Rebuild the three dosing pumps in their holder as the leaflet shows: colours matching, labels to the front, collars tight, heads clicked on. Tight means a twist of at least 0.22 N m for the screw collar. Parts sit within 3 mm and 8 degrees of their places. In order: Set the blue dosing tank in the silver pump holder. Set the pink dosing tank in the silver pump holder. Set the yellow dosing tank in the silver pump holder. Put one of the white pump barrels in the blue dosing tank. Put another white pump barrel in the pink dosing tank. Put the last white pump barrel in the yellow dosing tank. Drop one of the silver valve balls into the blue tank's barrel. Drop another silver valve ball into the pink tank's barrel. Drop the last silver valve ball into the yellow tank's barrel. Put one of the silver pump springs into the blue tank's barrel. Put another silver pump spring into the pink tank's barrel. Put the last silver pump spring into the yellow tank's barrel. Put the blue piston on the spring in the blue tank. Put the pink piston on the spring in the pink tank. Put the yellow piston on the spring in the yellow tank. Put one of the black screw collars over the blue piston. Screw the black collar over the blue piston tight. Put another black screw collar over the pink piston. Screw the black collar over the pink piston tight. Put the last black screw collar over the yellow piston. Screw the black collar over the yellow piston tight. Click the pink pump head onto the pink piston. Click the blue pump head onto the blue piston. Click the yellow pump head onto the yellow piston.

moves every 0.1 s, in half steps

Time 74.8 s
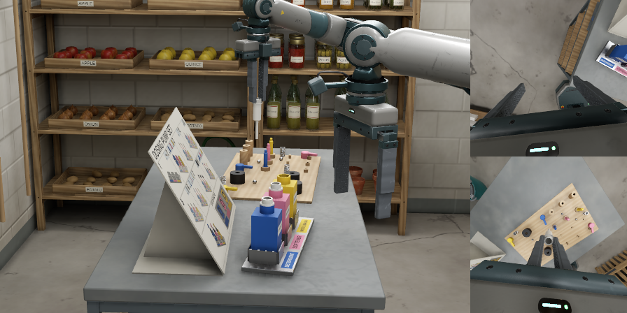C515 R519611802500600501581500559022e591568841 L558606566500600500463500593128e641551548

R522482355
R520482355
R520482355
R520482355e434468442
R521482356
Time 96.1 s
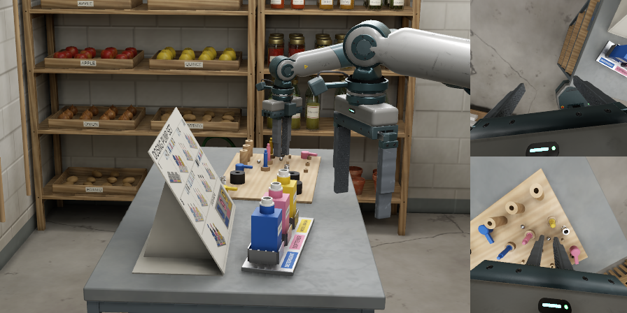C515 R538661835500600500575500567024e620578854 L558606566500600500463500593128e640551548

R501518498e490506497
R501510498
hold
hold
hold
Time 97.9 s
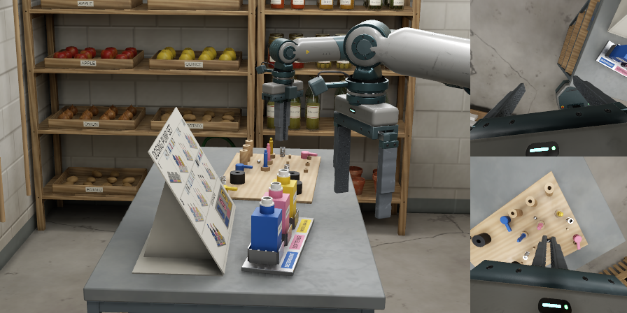C515 R537646828499600500575501567010e618578853 L558606566500600500463500593128e640551548

R493430374
R492446366
R493456361
R493466359
R494472357
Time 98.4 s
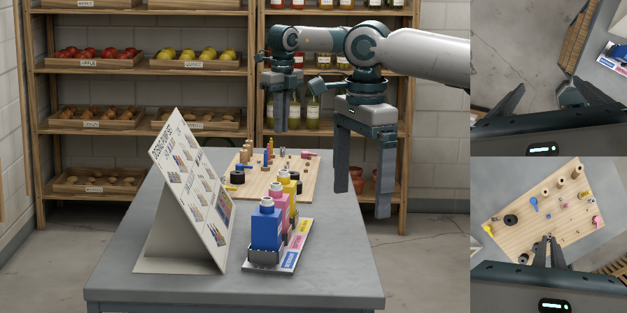C515 R535632798499600500575500567010e604575848 L558606566500600500463500593128e640551548

R493474356e402476449 Le496504502
R493476356e401474444
R493476356e400468435
R494478357
R493476356
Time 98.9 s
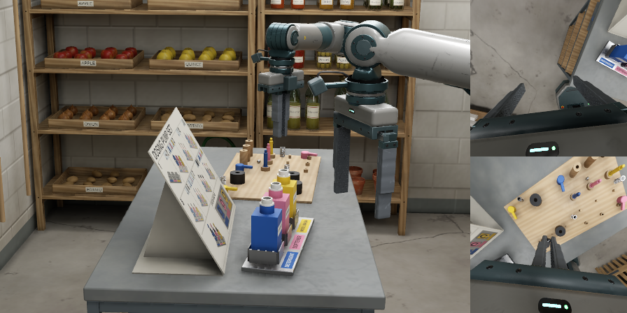C515 R533628771500600500575500567010e584569836 L558606566500600500463500593128e640552548

R493476356
R493476356
R491478357e407470396
R493478359e414466391
R493478359
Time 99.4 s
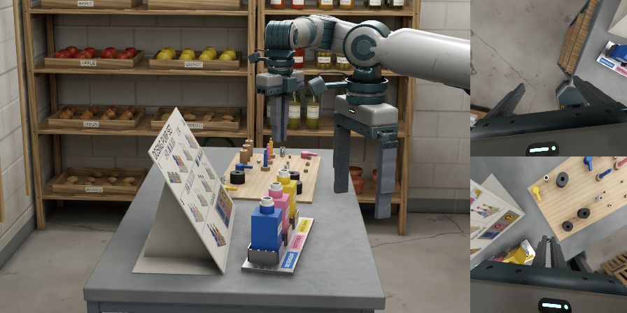C515 R531623738500600500575500567010e564563816 L558606566500600500463500593128e640552548

R493476356
R493476356
R493478356
R493478359e446474369
R493478359
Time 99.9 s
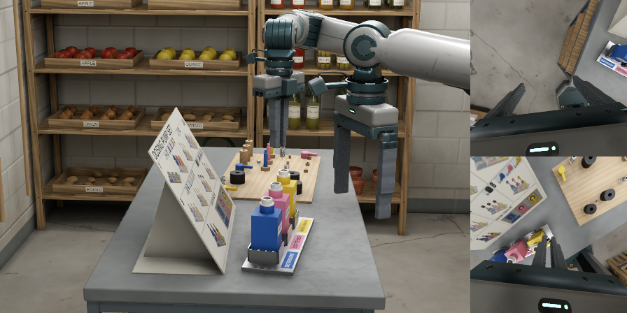C515 R529619708500600500575500567010e550557790 L558606566500600500463500593128e641552547

R493478359
R491486357
R492498360
R493520374
R495542394
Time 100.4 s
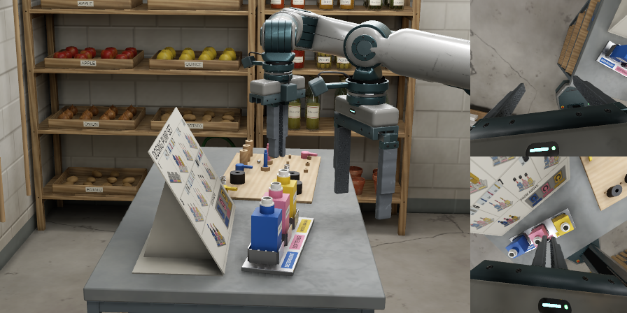C515 R528617681500600501575499567010e543554762 L558606566500600500463500593128e641552547

R498550431e491522430
R498546465
R501528490
R502514501
hold
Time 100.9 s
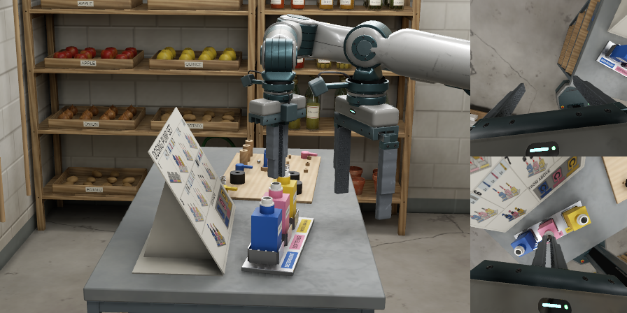C515 R527626669500600500575500567010e542558753 L558606566500600500463500593128e641552547

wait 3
R502498501
R500498503
hold
R502500504
hold
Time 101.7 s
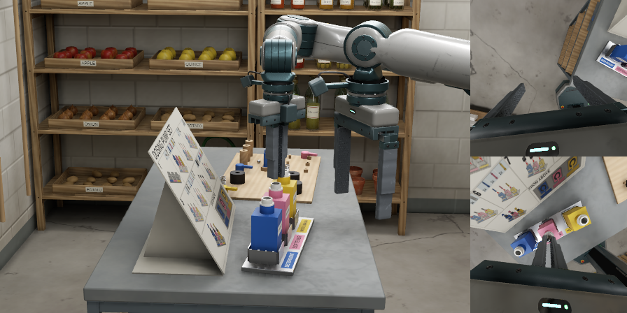C515 R527626669500600500575500567010e542558753 L558606566500600500463500593128e641552547

hold
hold
R500504503
R500510503
R503514503
R503514503
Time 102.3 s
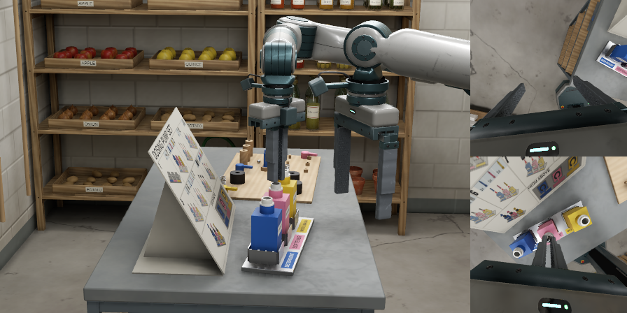C515 R527628669500600500575500567010e542559753 L558606566500600500463500593128e641552547

R503510503
R500504503500500500514
hold
hold
hold
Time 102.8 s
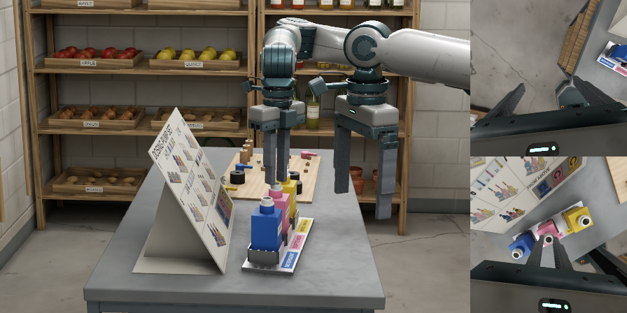C515 R527629669500600500575500567024e542560753 L558606566500600500463500593128e641552547

hold
hold
hold
hold
R502480507
R502460517500498500500
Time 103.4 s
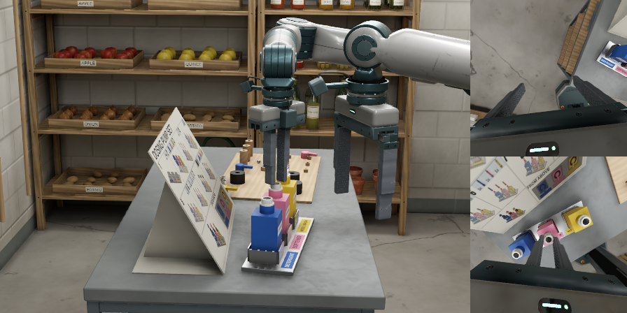C515 R527629669500600500575500567024e542559753 L558606566500600500463500593128e641552547

R500448552500492500500
R500450591500488500500
R498470624500482500500
R497490641500480500500
R496510645501480498500
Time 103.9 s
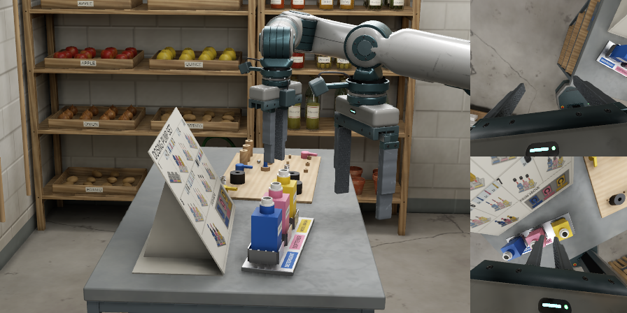C515 R526621687499600500568501573024e544557771 L558606566500600500463500593128e641552547

R498518646501480498500e533522626
R497524644501480498500e540522624
R499524642501480498500e547522622
R500524643501480498500e552526616
R499524645501480498500e557524610
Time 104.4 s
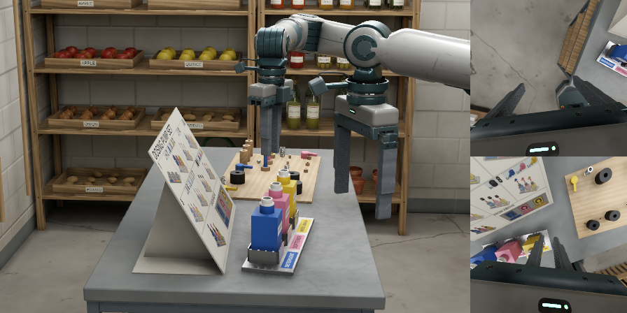C515 R525626717500600499557500582024e553562798 L558606566500600500463500593128e641552547

R497524644500480500500
R497524644500480500500
R497524644502480501500
R497524644503480500500
R499524642503480500500
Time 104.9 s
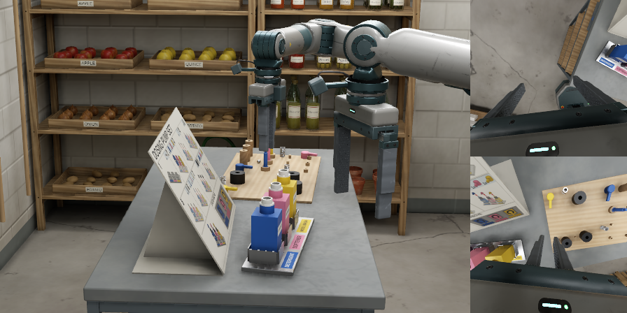C515 R524631748500600499544501590024e568567821 L558606566500600500463500593128e641552547

R499524642501480498500
R499524642500480500500
R499524642502480501500
R497522644502480501500
R497522644502480501500
